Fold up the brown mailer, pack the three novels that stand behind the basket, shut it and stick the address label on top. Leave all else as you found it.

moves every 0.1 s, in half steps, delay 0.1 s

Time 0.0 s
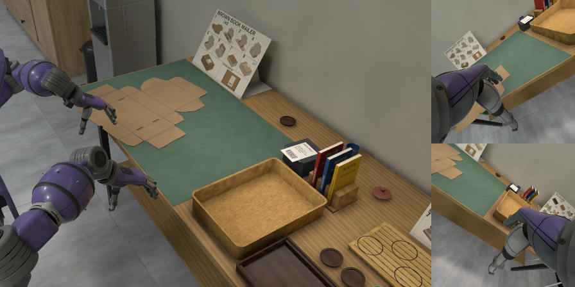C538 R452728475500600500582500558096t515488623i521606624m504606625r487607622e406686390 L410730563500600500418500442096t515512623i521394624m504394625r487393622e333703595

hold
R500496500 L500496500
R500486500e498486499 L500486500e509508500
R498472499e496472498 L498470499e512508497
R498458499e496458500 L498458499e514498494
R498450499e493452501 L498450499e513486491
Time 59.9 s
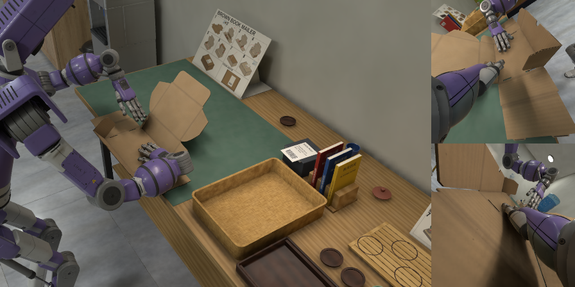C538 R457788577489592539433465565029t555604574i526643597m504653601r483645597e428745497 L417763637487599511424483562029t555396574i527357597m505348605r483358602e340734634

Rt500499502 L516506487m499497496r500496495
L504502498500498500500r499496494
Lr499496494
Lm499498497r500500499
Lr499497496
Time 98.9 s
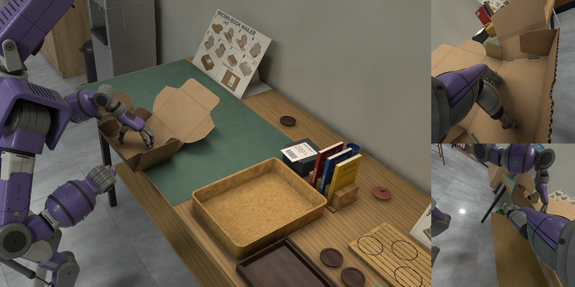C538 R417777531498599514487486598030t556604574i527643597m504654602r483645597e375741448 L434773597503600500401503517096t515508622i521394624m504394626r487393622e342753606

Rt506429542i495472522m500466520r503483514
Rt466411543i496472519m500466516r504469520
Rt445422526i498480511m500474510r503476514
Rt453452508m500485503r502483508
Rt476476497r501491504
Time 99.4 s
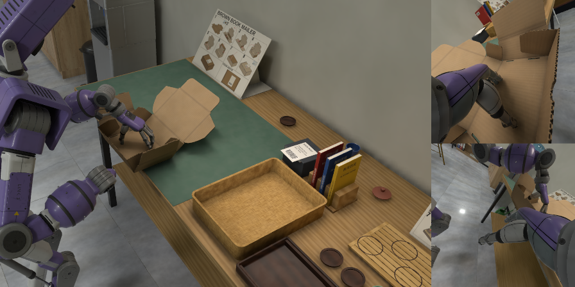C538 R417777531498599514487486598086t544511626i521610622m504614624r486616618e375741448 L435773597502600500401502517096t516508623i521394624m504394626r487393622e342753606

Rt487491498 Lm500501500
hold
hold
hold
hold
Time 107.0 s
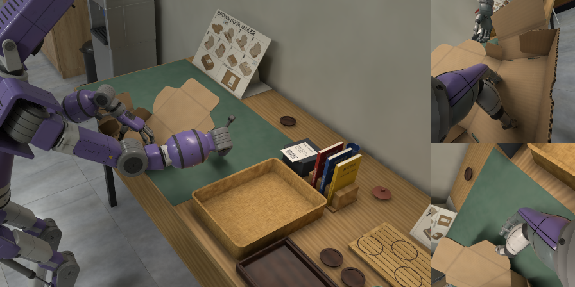C538 R510752584454525585561579510025t515527624i521567625m504567626r488568621e446724515 L434773597502600500401502517096t516509622i521394624m504394625r487393622e342753606

hold
hold
hold
hold
Lm501501501
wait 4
R489502516t500501500i500498500m500498500r500499500 Lm500501501
R476502535t500505500i500495500m500494500r500495500
R468502546i500495500
R470500543t500504500i500495500m500494500r500495500
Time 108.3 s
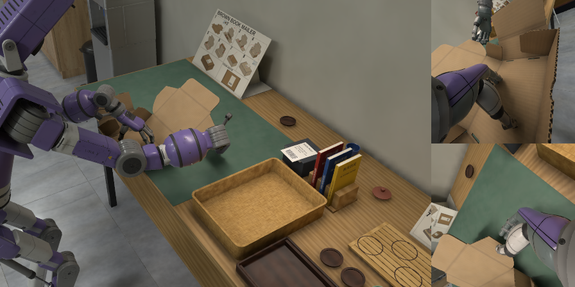C538 R507752589454525585561578510020t515529624i521564626m504563626r488565622e444725517 L434773597503600500401503517096t516509622i521394624m504394626r487393622e341753606

R479500527501500498500t500504500i500495500m500494500r500495500
R490496508502498497500t500504500i500495500m500494500r500495500
R495494497503498495500t500504500i500494500m500494499r500495500
R495488494506496492500t500504500i500494500m500494499r500495500 Lm500501500
R490482490507492483500t500504500i500494500m500495500r500495500 Lm500500499
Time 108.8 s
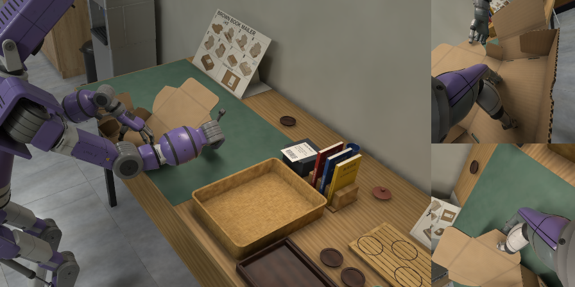C538 R503751593454525585563577512005t515535624i521557626m504554625r487557622e441729518 L434773597503600500401503517096t516509622i521394624m504394626r487393622e341753606

R483474486510488475500t500504500i500495500r500495500
R475468483510486471500t500503499i500497499m500499499r500493500
R470466480512486469500t501511496i499494497m500497497
R469468478511486466500t502518492i499491495m500495496r501497499 Lm500500501
R467472477511488466500t502520492r501495498
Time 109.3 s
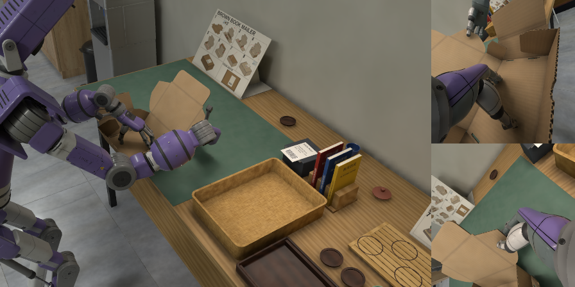C538 R497744589452530582578558525000t516537624i521551625m504552625r487551623e436736513 L434773597502600500401502517096t516509622i521394624m504393625r487393622e342753606

R467474475511488466500t501519493i499490496m500494498
R467476475510488468500
R465480473508488467500t501517493m501494497 Lm499501501
R462484474507490466500r501494497
R462486471508492464500
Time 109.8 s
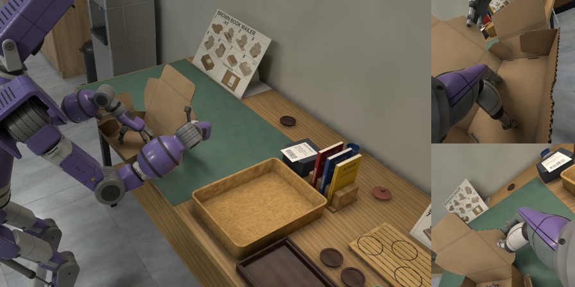C538 R488737582454538580588529537000t516539624i520552625m504552625r487551623e428744505 L434773597502600500402503517096t516509622i521394624m504394625r487393622e342753606

R460488470507492466500
R463494472507494468500
R467498475507496473500t499517494e459524479
R475500480506498480500
R481502485506498487500
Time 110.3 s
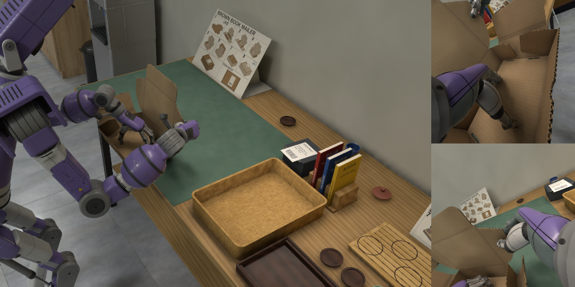C538 R479735576462544581591500542000t517539624i520552625m505552625r487550622e418751498 L434773597503600500402503517096t516509622i521394624m504394626r487393622e342753606

hold
R499506497501500498500
Lm499501500
hold
Rt498517493
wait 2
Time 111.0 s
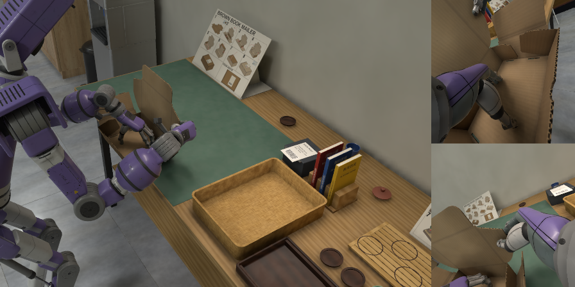C538 R477735574464543582590495542000t516539624i520552625m505552625r487550622e414753496 L434773597502600500402502517096t516509622i521394624m504393625r487393622e342753606

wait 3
Rt497516493r501494497
R501504498 L499504502t500493504i500502501m500503501r500502500
R498506496501500498500 L499486502t499484503i500508501m500508500r500508500
R495506494503500495500 L499464502t499483501i500511501m500512500r500512500
R495506494503500495500 L500446500t499491499i500512500m500511499r500512500
L499444502t500496499i500512500m500512500r500512500
L489446516495502497500i500505500m500511500r500505500
